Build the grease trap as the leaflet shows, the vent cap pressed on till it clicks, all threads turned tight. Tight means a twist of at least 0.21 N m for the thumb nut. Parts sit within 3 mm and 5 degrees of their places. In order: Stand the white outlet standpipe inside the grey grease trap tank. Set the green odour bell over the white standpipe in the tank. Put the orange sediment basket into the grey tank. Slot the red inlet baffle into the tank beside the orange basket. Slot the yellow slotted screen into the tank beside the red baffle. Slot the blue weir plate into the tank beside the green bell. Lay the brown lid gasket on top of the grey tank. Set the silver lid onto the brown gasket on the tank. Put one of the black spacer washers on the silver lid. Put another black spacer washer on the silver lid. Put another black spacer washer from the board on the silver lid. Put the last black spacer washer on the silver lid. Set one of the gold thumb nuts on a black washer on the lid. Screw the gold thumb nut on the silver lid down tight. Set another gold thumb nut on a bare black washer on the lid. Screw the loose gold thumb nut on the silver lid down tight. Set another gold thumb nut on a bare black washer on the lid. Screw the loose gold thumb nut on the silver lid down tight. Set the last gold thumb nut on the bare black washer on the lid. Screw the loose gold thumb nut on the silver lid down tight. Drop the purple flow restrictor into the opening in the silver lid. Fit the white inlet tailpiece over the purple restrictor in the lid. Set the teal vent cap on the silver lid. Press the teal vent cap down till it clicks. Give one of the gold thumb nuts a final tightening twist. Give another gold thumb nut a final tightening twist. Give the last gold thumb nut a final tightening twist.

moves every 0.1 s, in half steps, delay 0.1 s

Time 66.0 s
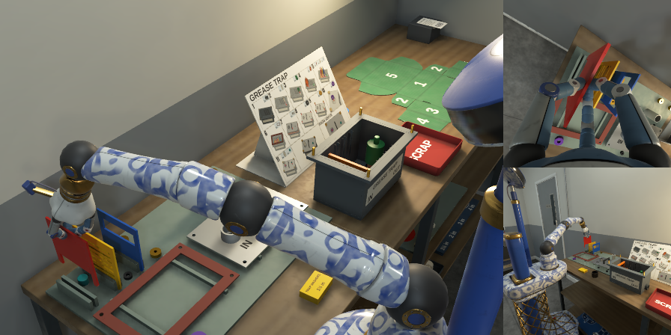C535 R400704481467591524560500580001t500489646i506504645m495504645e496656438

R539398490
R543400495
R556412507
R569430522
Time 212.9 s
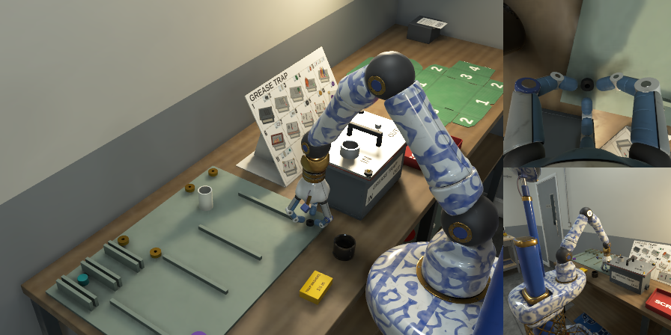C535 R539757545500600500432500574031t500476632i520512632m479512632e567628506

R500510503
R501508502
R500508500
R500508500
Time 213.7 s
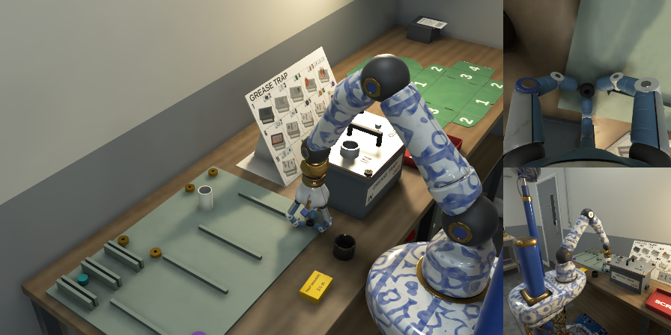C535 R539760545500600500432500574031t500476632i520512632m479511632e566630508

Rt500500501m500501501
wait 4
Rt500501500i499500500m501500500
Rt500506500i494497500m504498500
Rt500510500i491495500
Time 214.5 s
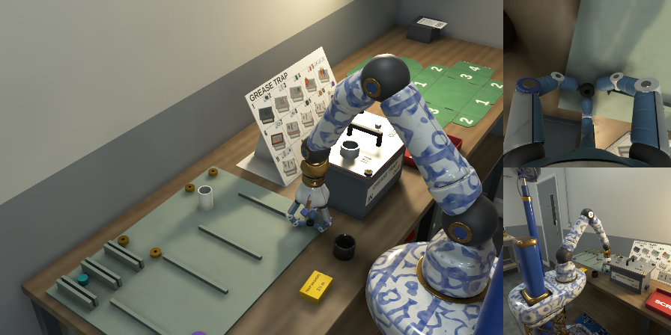C535 R539760545500600500432500574030t500477632i520512632m480512632e566630508

Rt500504500i496498500m504497500
R500502500t500503500i496497500m504497500
Rt500499499i498499499m501499499
Rt500505496i491495494m508496494
Rt500510493i485491488m515492489
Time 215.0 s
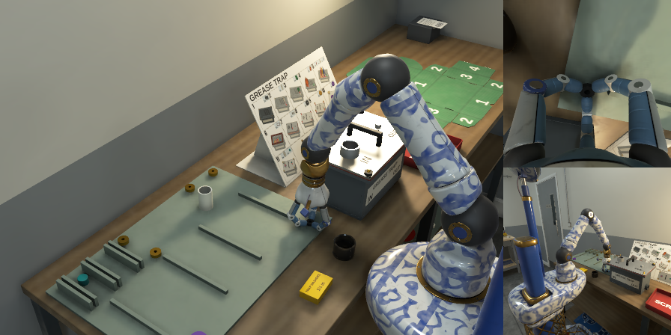C535 R539760545500600501432500574018t500483632i514508633m484509633e566630508

Rt500513492i482490486m517490487
Rm516491488
Rt500512492
Ri483490486
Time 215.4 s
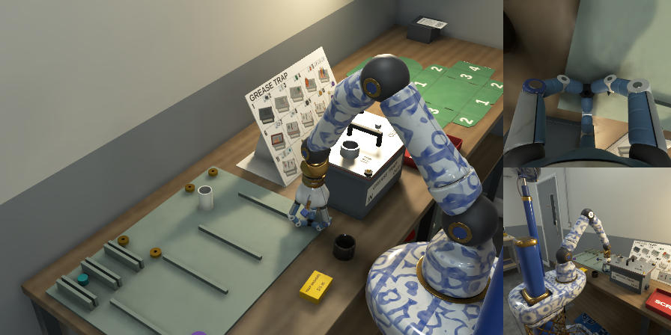C535 R539761545500600500432500574016t500484631i513508632m485509631e566630508

hold
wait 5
R502478499t500511493i484490487m515491489
R503454498t500510494i485491489m514492491
R507428493t500509495i486492490m512492492
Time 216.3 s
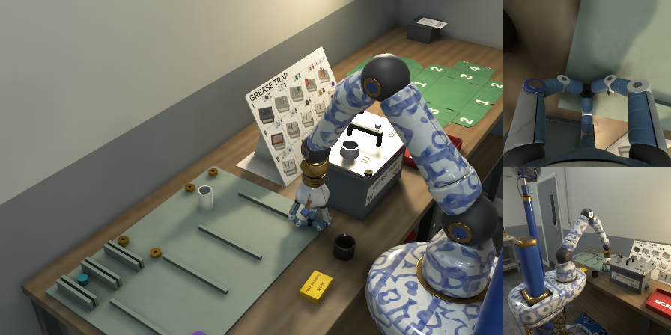C535 R539759545500600500432500574016t500484631i513507632m485509631e566629507

R508410487t500508495i487492490m512493492
R511400485i488492491m511493493
R513396484
R513394484m510494493
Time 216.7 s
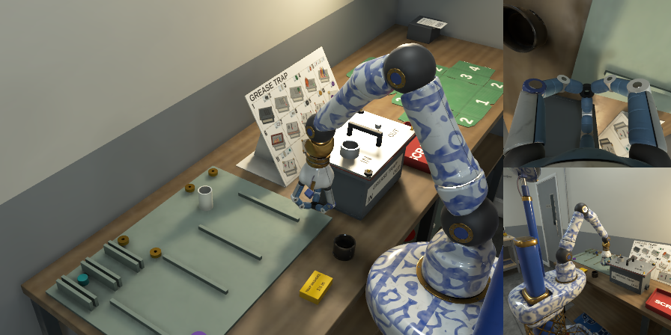C535 R540741543500600501432499574016t500484631i513507632m485508631e576619498

R513396484t500507495
R515396487499498498500i489493491
R523398494499494498500
R544416514499480498500
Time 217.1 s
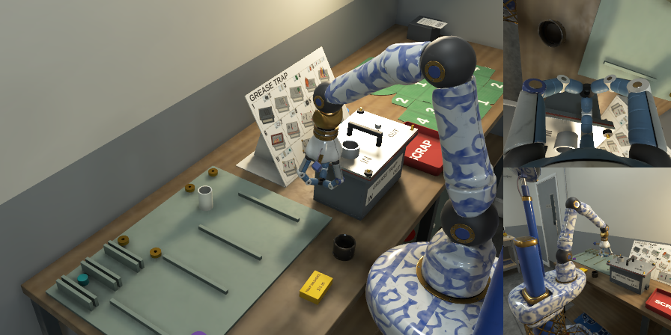C535 R543718539499600501432499573016t500484631i513507632m485508631e590612488

R566438535499464498500
R578466553500454500500
R584490561500450500500
R587500566500446497500
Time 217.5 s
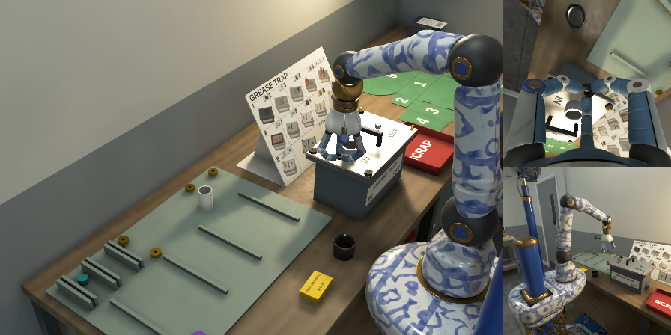C535 R556704546499600501417499556016t500484631i513507632m485508631e600610484

R588500568500446497500
R587500566502446499500
R586500564502446499500
R585500565502446499500
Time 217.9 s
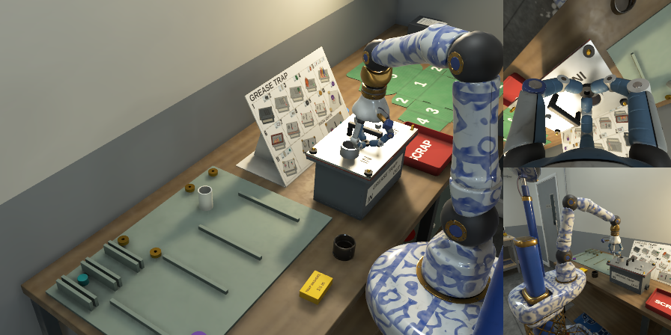C535 R575704560499600500402499519016t500484631i513507632m485508631e600610489

R584502568502446499500t500507496i489493492m509495494
R580504573502448499500
R575508577502448499500
R569512581502448499500
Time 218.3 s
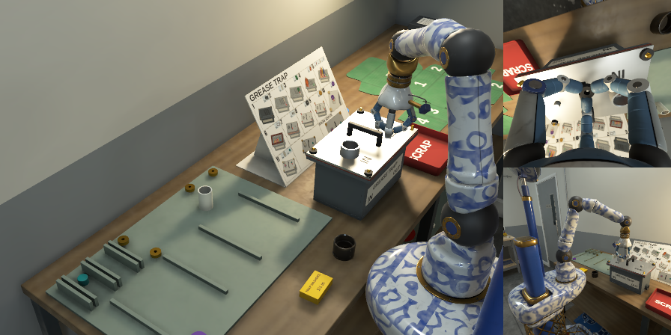C535 R593704574499600499402499479016t500484631i513507632m485508631e599613499

R564516585502450499500
R558518586502452499500
R553520583503454500500
R534530556503468500500
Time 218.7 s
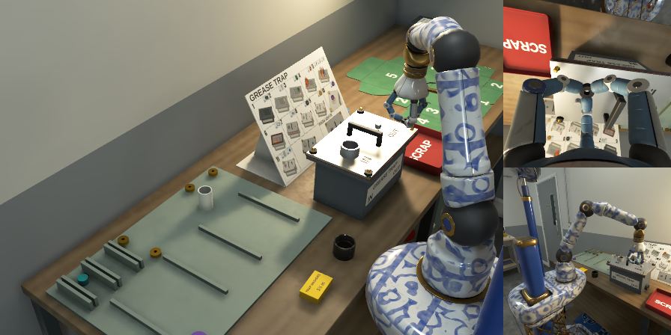C535 R607708592499600498417498445016t500484631i513507632m485508631e600621516

R515538526503484500500
R503528508
R500510503502498499500
hold
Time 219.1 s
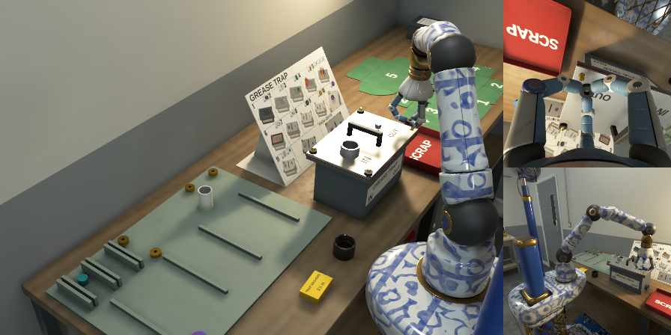C535 R612714600498600499426498433016t500484631i513507632m485508631e602626524

hold
hold
R503502500
R508504501
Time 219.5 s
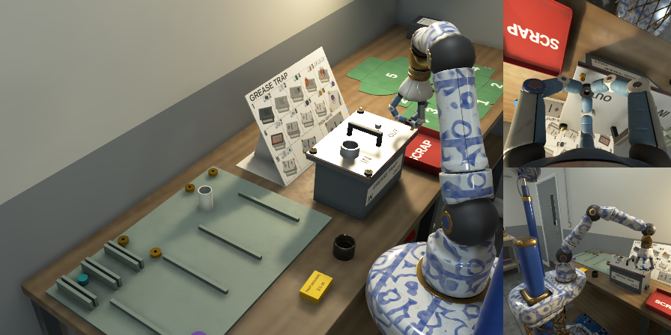C535 R612714600499600499426499432016t500484631i513507632m485508631e602626524

R511504502
R509504503500500497500
R508504501
R507506503
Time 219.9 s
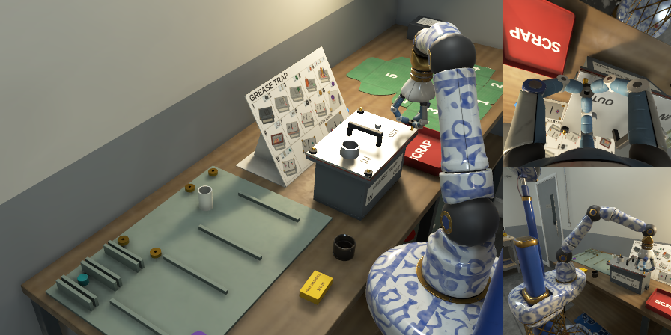C535 R614715601500600499426499432016t500484631i513507632m485508631e603627525

R506508501
R502510499
R499510498
R500510500
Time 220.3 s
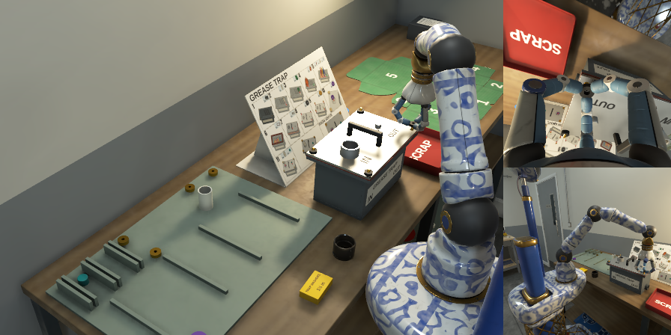C535 R615717601500600499426500432016t500484631i513507632m485508631e603627525

R500510500
R500510500
R500510500
R500512500i490492492
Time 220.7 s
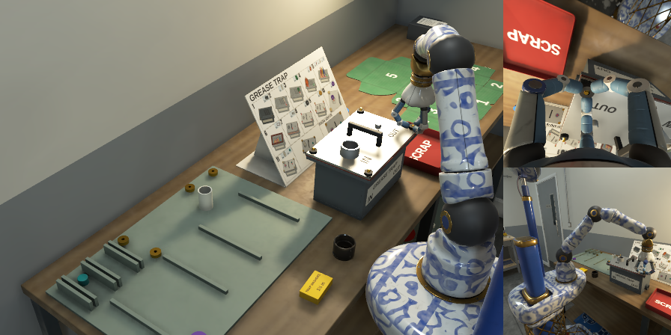C535 R615719601500600499426500432016t500484631i513507632m485508631e603628526

R500510500
R500508500
R500500500
hold
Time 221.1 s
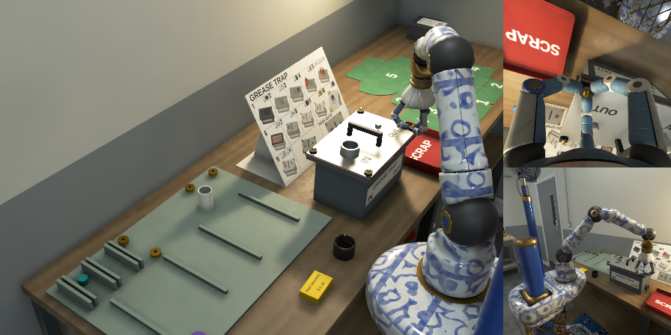C535 R615721601500600499426500432016t500484631i514506631m485508631e603628527

hold
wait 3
Rt500504497i494496496m505497497
Rt500501500i499499500m501500500
Rt500499500i501500500m499500500
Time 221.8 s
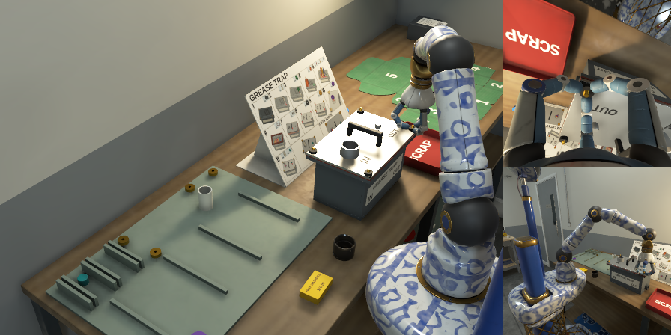C535 R615721601500600499426500432016t500483631i514506631m485508631e603628526

Rt500498500i501501500m499501500
Rt500498500i502501500m498501500
Rt500497500i502501500m498501500
Rt500496500i503502500m497502500
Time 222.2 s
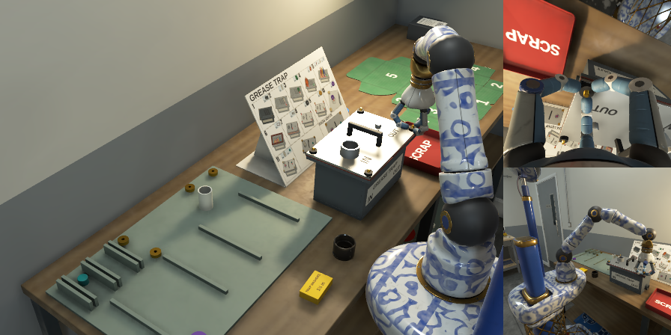C535 R615721601500600499426500432020t500481632i516507631m483509631e603628526

Ri503502500m497502500
Ri503502500m497502500
hold
Rt500501500
hold
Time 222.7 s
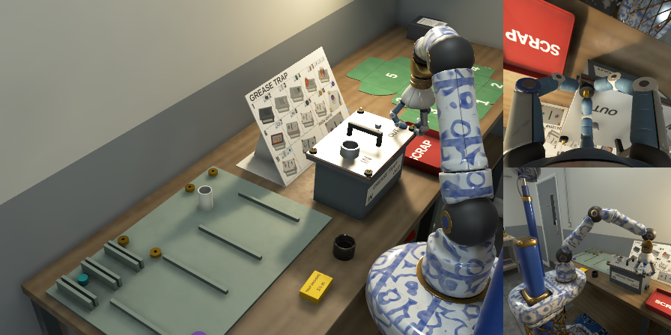C535 R615721601500600499426500432028t500478632i519509631m480511631e603628526

hold
R497476500t500494501i506504501m494504501
R489452498i508506502m493504502
R463440489i504504501m497502501
R437442480
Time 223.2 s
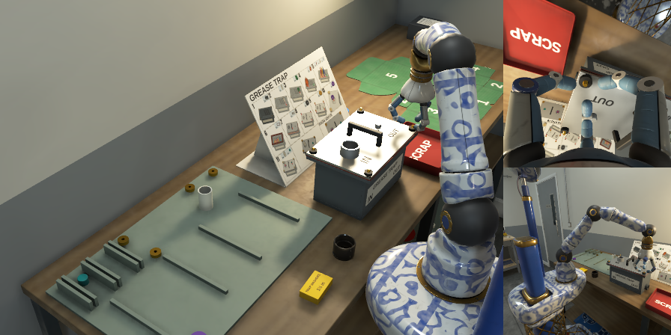C535 R613714600500600499426500432040t500473632i525513632m475514632e603626525

R421444477
R417450475
R411460474
R408472474
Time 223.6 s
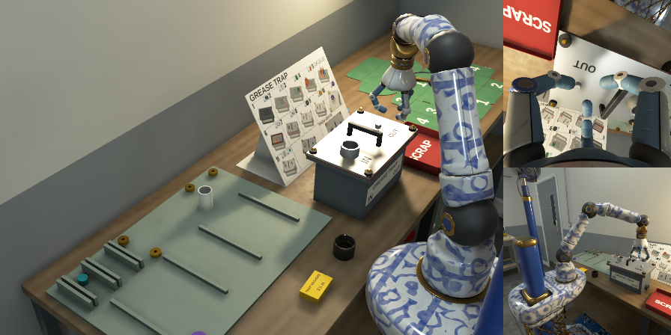C535 R596703595500600500426500432040t500472633i525514633m475514632e598622517

R406484473
R405492471
R402496471
R405500471
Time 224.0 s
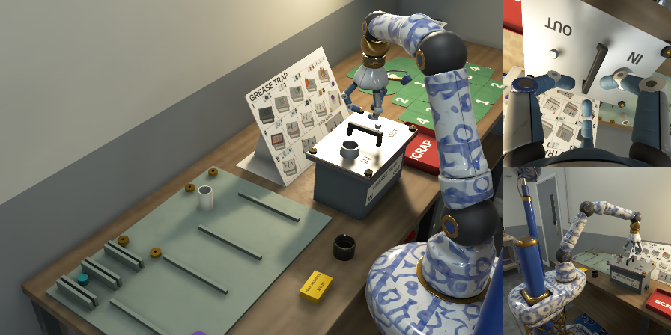C535 R576699589501600500426500432040t500472633i525514633m475514632e593620512

R405502471
R405500471
R408500474
R417500475
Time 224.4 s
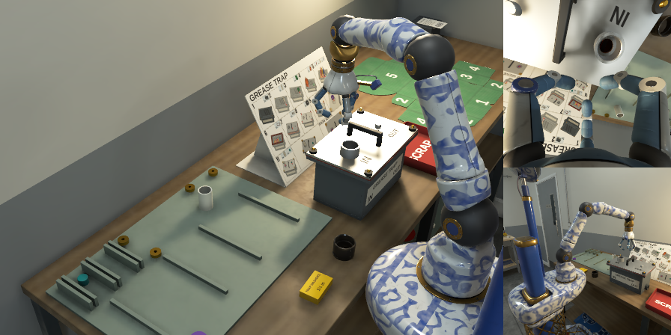C535 R555699583501600500426500432040t500472633i525514633m475514632e586621510

R439500482
R460500489
R479500495
R493500497
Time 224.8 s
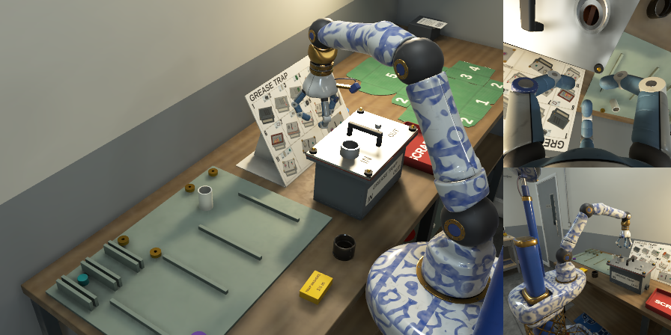C535 R543699580501600500426500432040t500472633i525514633m475514632e581622510

hold
hold
hold
B500505500
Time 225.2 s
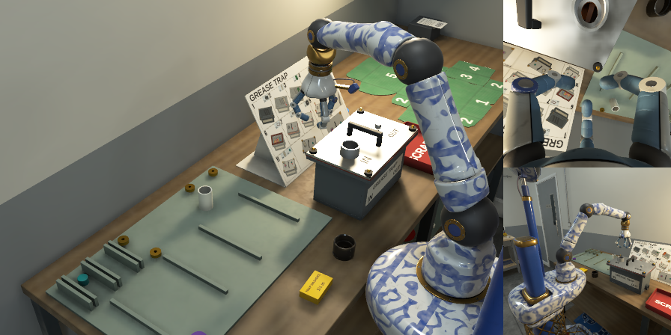C535 R543699580500600500426500432040t500472633i525514633m475514632e581622510

B500514500
B500524500
B500533500
B500540500
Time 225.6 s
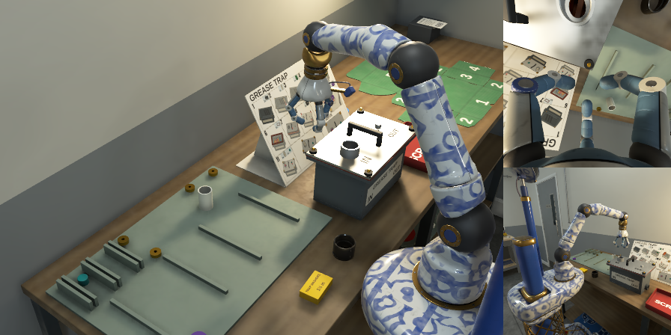C535 R538699574500600500426500432040t500472633i525514633m475514632e578622505

B500546500
B500549500
B500550500
B501550500
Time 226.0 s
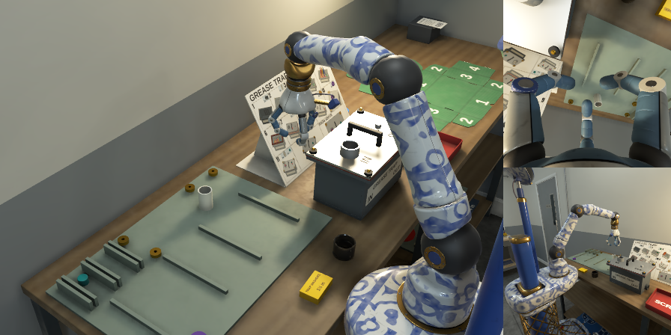C535 R526700558500600500426500432040t500472633i525514633m475514632e566622490

B501547500
B500543500
B500537500
B500528501
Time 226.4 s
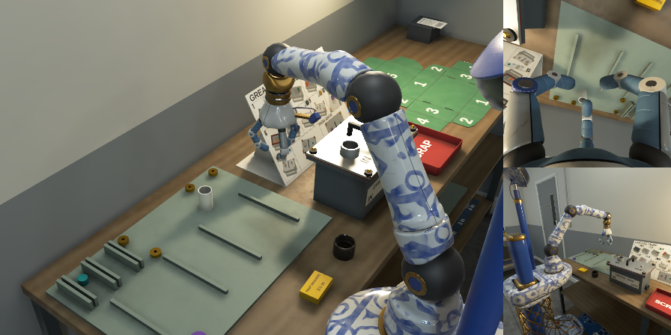C535 R513699542500600500426500432040t500472633i525514633m475514632e553622474

B500519500
B500509500
hold
hold
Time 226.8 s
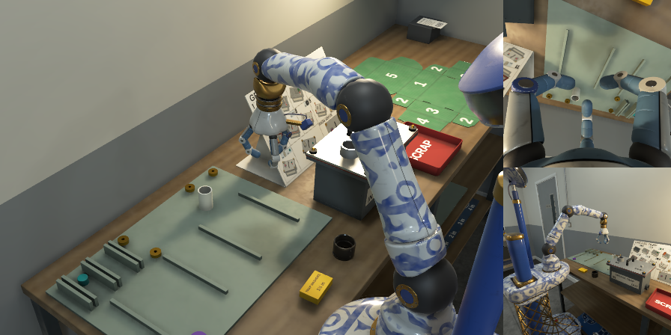C535 R509699537500600500426500432040t500472633i525514633m475514632e548622467

hold
hold
hold
hold
R478500493
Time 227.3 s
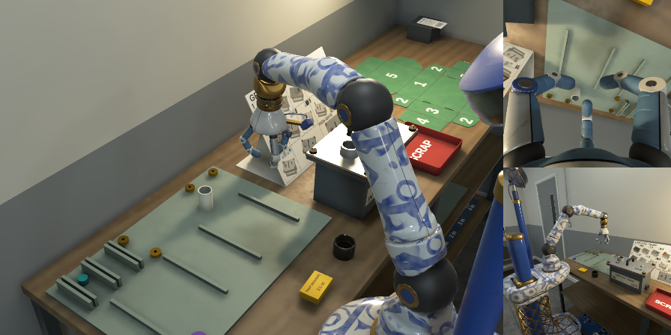C535 R509699537500600500426500432040t500472633i525514633m475514632e548622467

R450500484
R421500477
R405498471
R395500468
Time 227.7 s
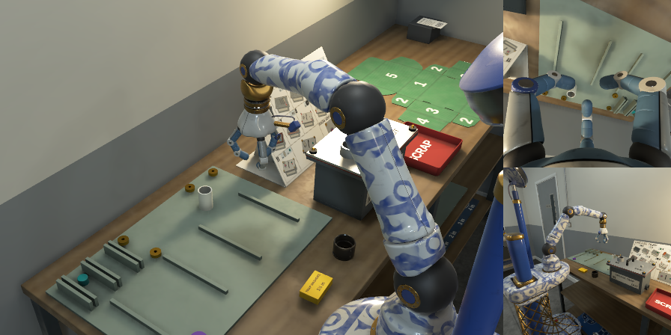C535 R500699534501600500426500432040t500472633i525514633m475514632e544624467

R391500469
R392500468
R392504468
R398520469
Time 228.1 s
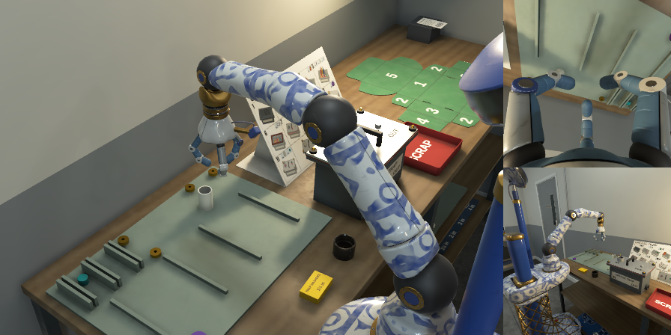C535 R477699527501600500426501432040t500472633i525514633m475514632e532632468

R405542471
R424568478
R440586483
R448598485
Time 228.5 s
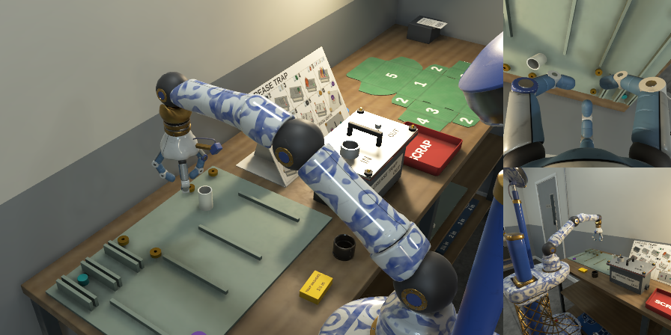C535 R456708521501600500426501432040t500472633i525514633m475514632e519646470

R452600487
R455602488
R455602488
R458600488
